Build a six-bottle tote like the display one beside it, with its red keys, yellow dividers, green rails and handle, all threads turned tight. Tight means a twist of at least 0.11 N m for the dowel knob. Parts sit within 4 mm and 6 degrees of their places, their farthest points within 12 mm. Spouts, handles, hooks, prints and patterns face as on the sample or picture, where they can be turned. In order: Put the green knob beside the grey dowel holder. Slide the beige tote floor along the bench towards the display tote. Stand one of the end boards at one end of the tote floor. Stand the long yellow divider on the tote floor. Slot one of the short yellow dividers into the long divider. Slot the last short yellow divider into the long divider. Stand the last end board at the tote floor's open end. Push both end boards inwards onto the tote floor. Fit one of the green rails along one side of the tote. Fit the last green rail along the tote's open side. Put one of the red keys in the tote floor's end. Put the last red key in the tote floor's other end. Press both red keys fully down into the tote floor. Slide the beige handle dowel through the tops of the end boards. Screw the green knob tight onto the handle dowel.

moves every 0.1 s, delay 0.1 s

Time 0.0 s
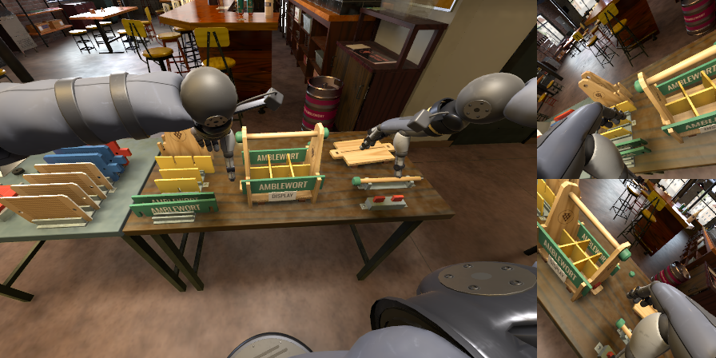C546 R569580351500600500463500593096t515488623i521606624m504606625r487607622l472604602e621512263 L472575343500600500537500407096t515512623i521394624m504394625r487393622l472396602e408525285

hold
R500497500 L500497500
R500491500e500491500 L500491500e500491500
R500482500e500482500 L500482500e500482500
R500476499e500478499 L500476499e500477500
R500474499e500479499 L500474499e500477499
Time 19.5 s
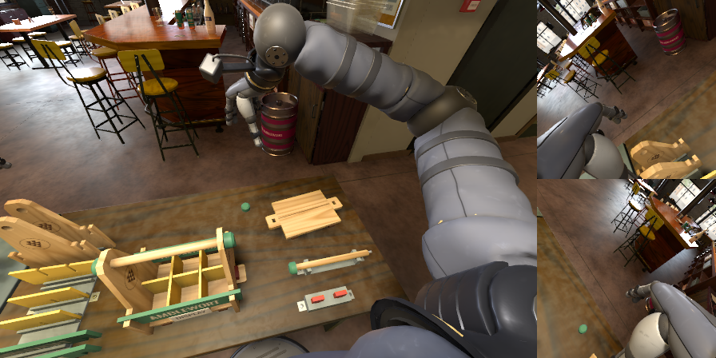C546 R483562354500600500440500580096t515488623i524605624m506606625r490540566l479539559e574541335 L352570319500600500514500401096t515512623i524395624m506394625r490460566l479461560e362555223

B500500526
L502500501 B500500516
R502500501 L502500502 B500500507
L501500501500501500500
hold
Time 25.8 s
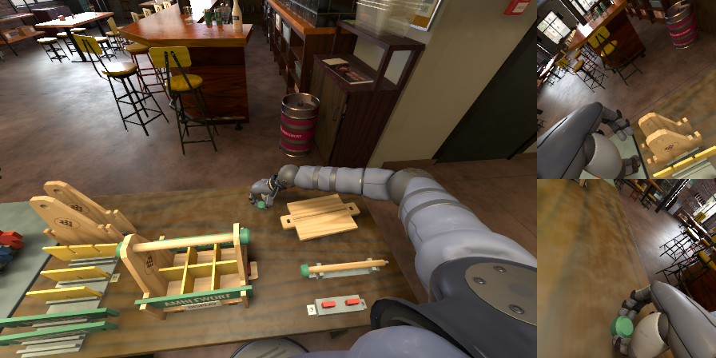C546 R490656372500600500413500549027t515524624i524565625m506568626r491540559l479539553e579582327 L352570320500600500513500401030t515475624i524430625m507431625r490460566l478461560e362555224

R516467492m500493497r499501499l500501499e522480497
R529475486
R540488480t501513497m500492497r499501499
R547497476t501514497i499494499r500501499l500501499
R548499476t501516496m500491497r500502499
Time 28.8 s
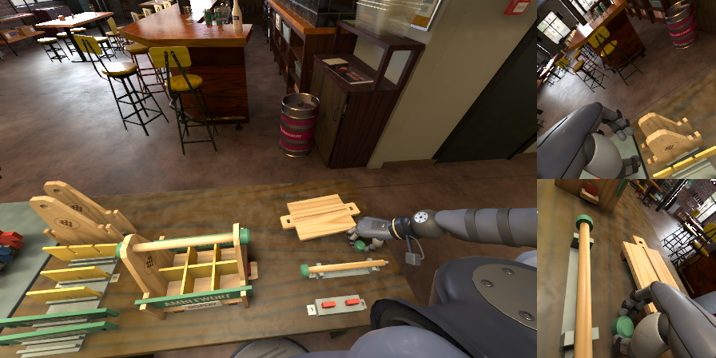C546 R575657329500600500413500549027t516524624i524564625m506568625r490543556l478542551e628549279 L352571320500600500513500401030t515475624i524430625m507431625r490460566l478461560e362555223

Rt500497500i500504500m500504500
Rt500493500i500511500m500508500r500499502l500499501
Rt500492500i500513500m500509500r500500504l500500503
Rr500499504l500499503
Rt499497500r500498506l501498506
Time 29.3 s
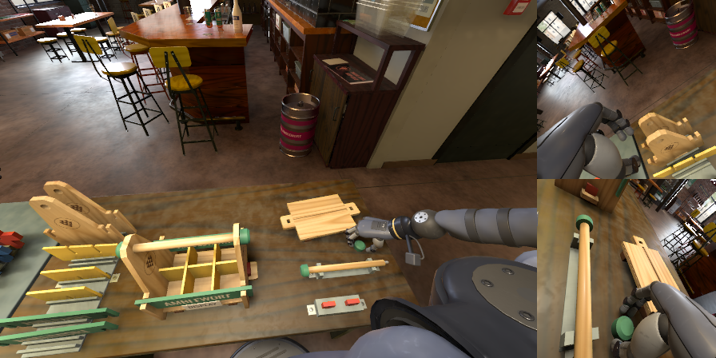C546 R575657329500600500413500549043t516517624i524574625m507576625r490542558l478541552e628549279 L352571320500600500513500401030t515475624i524430625m507431625r490460566l478461560e362555224

Rr500498505
Rr500500503l501500503
Rr500500502l500500502
Rr500500502
hold
hold
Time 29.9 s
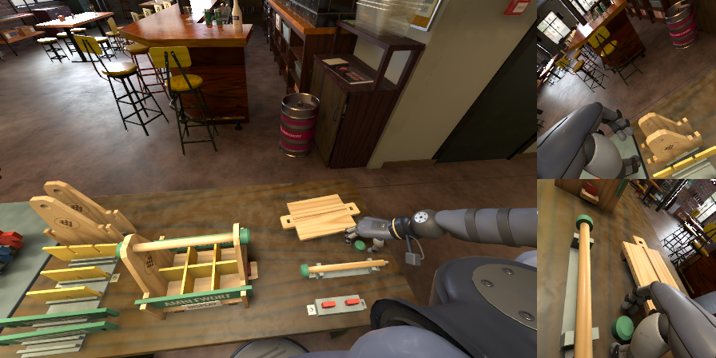C546 R575657329500600500413500549051t515514624i524579625m507580625r490541565l478539559e628549279 L352571320500600500513500401030t515475624i524430625m507431625r490460566l478461560e362555224

R499488500t500492500i500509500m500509500l501500501
R500476501500501500500t500490500i500510500m500510500
R501476508500506500500
R502483516500511500500
R503490522499515500500
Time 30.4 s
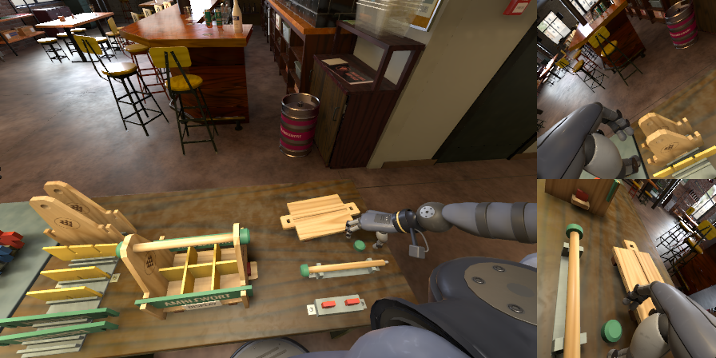C545 R575648332500600500416500554069t515505624i524589625m507589625r490541566l479539560e629545276 L352570320500600500513500401030t515475624i524430625m507431625r490460566l478461560e362555224

R504495526500517500500
R502498524500517500500
R501499521500515500500
R502499520500514500500
R503498524500516500500
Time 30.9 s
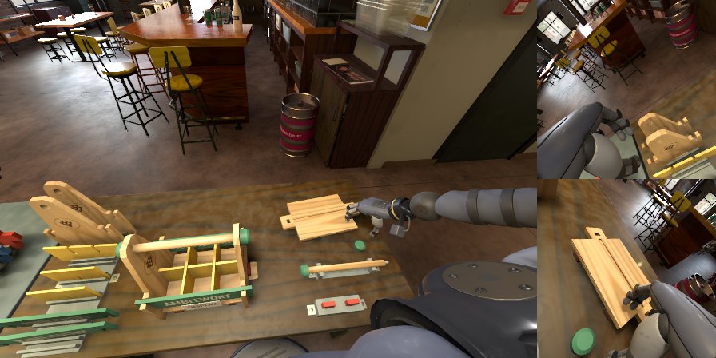C546 R576646344500600500434500575070t515504624i524589625m507589625r490541566l479539560e627542281 L352571320500600500513500401030t515475624i524430625m507431625r490460566l478461560e362555223

R504499528500518500500
R504500529501519500500
R503501529501518500500
R503501528500517500500
R503502524500516500500
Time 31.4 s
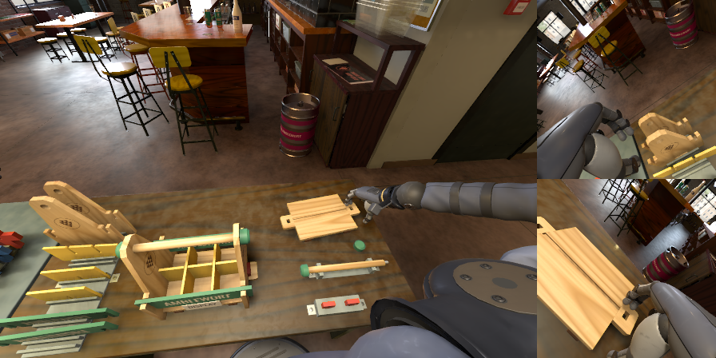C546 R578646358500600500461500592070t515504624i524589625m507589625r490541566l479539560e626549285 L352570320500600500513500401030t515475624i524430625m507431625r490460566l478461560e362555224

R502501519501513500500
R501501513501508500500
R501500507
R501500502500501500500
hold
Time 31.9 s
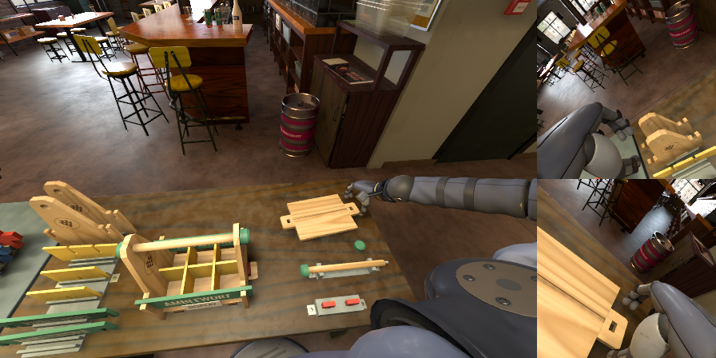C546 R579647366500600500477500597070t515504624i524589625m507589625r490541566l479539560e624553290 L352571320500600500513500401030t515475624i524430625m507431625r490460566l478461560e362555223

hold
R499507498
R498514498
R499517499
R499515500
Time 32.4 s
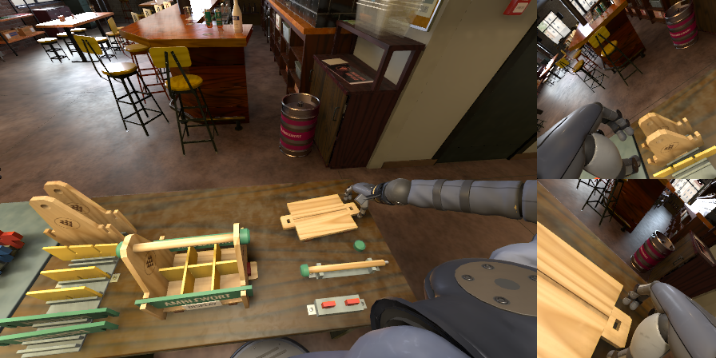C546 R578651366500600500477500597070t515504624i524589625m507589625r490541566l479539560e624554291 L352571320500600500513500401030t515475624i524430625m507431625r490460566l478461560e362555224

R500509500
hold
hold
hold
Rt500506500i500493500m500495500
hold
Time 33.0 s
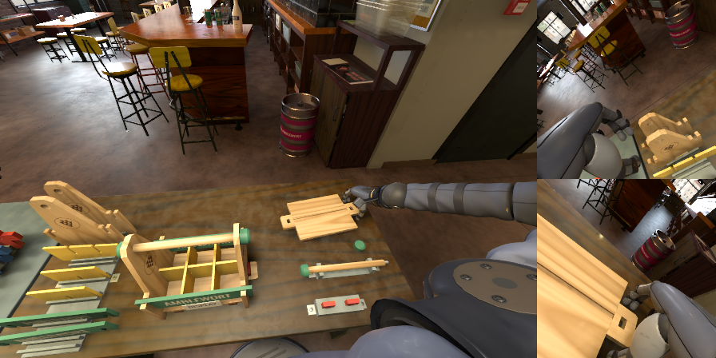C546 R578654366500600500477500597070t515504624i524589625m507589625r490541566l479539560e623556293 L352571320500600500513500401030t515475624i524430625m507431625r490460566l478461560e362555224

Rt500506500i500493500m500495500
Rt500505500i500494500m500495500
Rt500505500i500495500m500495500
Ri500495500m500495500
Rt500504500i499500500m500495500
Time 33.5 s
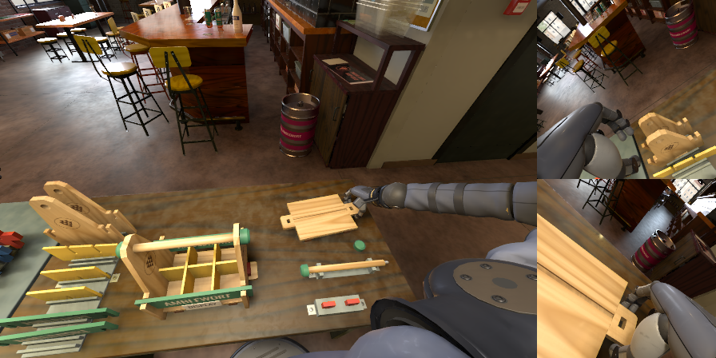C546 R578654366500600500477500597052t515513624i524579625m507581625r490541566l479539560e623556293 L352571320500600500513500401030t515475624i524430625m507431625r490460566l478461560e362555224

Rt500504500m500495500
Rt500499500m500495500
Rt500503500i500498500m500498499
Rt501512499i500493500m500495499r500500498l500500498
Rt501522497i500490499m499492498r500500497
Rt501522496i499490499m499490498l501500497
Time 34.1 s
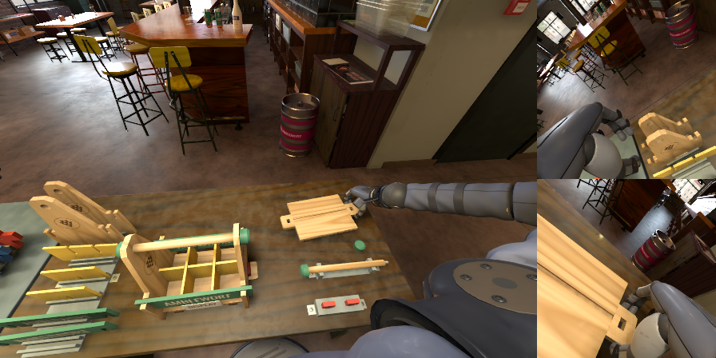C546 R578654366500600500477500597047t515515624i524577625m507577625r490541565l479539559e623556293 L352571320500600500513500401030t515475624i524430625m507431625r490460566l478461560e362555224

Rt501523495i499489498m499488497r500500497
Rr500500497l501500498
Rt502522496i499488498l500500498
Rm500488497r500500497l500500498
R493500499
R482500499500501500500r500501497l500501498
R471500499500501500500
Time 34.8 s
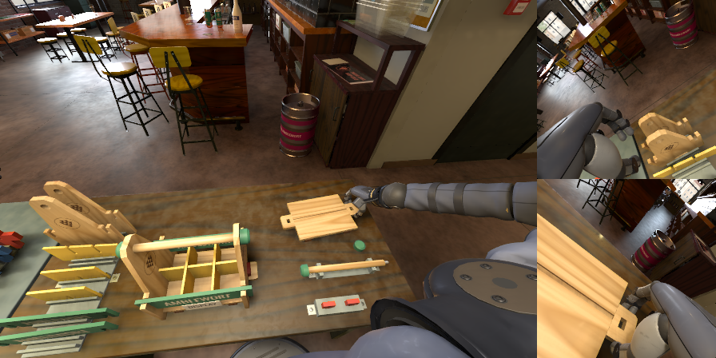C546 R577654366500600500477500597046t515516624i523577625m506577625r490541560l479540554e623556293 L352570320500600500513500401030t515475624i524430625m507431625r490460566l478461560e362555224

R467500499500502500500
R466500499r500501498l500501498
R467500499500502500500
R467499499
R466499499500501500500r499501499l500501499e488511516
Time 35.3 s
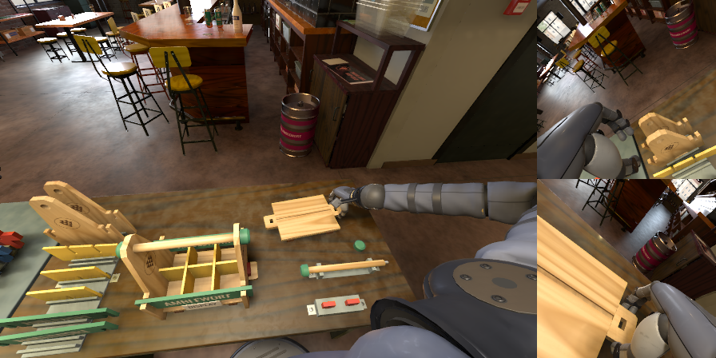C546 R561654365500600500480500598046t514516624i523576625m506577625r490542557l478541552e619562299 L352571320500600500513500401030t515475624i524430625m507431625r490460566l478461560e362555224

R466499499500501500500e486511517
R466499499500502500500e485512517
R467500498
R467500498500501500500
R467499499500502500500
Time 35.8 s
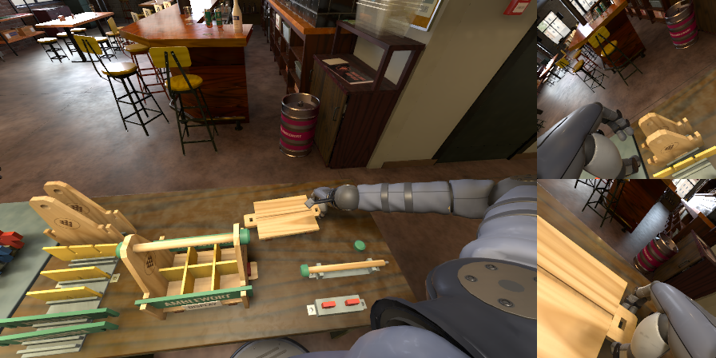C546 R543654364500600500482500598046t514516624i523576625m506577625r490543556l478542551e611568307 L352571320500600500513500401030t515475624i524430625m507431625r490460566l478461560e362555223

R467499499
R467499499500502500500
R467499499
R467499499500501500500
R467499499500501500500e476511515
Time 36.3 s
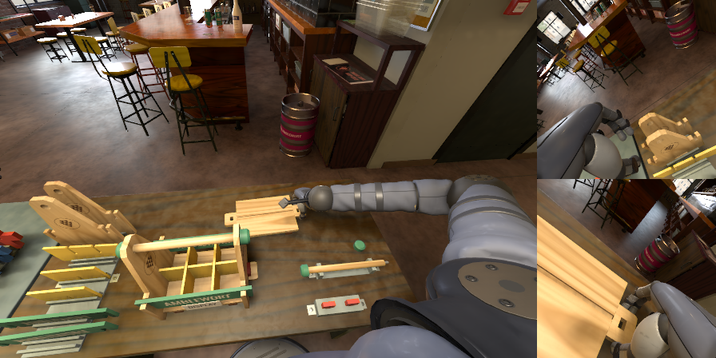C546 R525654363500600500485500599046t514516624i523576625m506577625r490543556l478542551e601576315 L352571320500600500513500401030t515475624i524430625m507431625r490460566l478461560e362555223

R467499498501502500500e474510515
R467500498
R467500499500501500500
R467499499500502500500t504523495
R467499499
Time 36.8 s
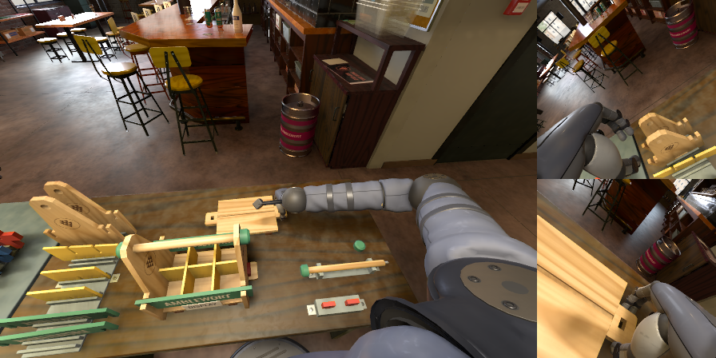C546 R507654363500600500488500599046t514516624i523576625m506577625r490543556l478542551e587583323 L352571320500600500513500401030t515475624i524430625m507431625r490460566l478461560e362555223

R467499498500501500500
R469499499500502500500e472506509
R472499499
R480499499
R491499499t501523495
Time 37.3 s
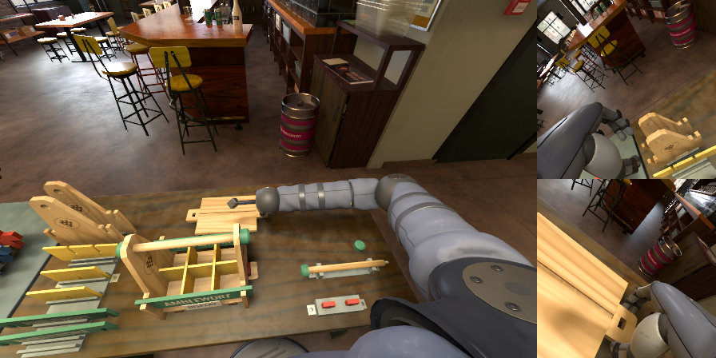C546 R491654362500600500491500600046t516516624i523577625m506576625r490543556l478542551e571587327 L352571320500600500513500401030t515475624i524430625m507431625r490460566l478461560e362555223

hold
hold
hold
R500500500
Rt500517497i499491499m500492498
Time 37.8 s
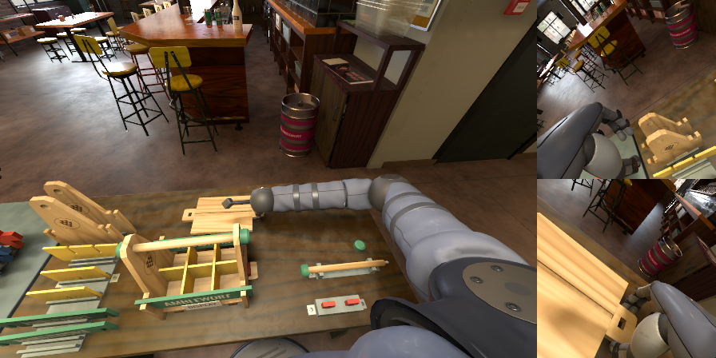C546 R488654362500600500491500600046t516516624i523577625m506576625r490543556l478542551e569588328 L352571320500600500513500401030t515475624i524430625m507431625r490460566l478461560e362555223

Rt500506500i500497500m500497500
Rt500499500i500501500m500501500
Rt500498500i500502500m500502500
Rt500497500i500503500m500503500
Rt500496500i500504500m500504500
Rt500492500i500509500m500509500r500498504l501498503
Rt499494500i500507500r500499504l500499503
Rr500498507l500499504
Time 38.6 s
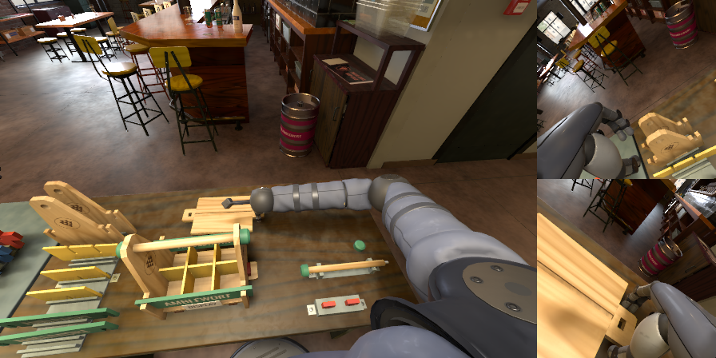C546 R488654362500600500491500600061t516508625i523585625m506584626r490541558l478541552e569588328 L352571320500600500513500401030t515475624i524430625m507431625r490460566l478461560e362555224

Rl500499502
Rr500500504l501497504
Rr500500502l501498503
Rr500500502l501499503
Rr500500502
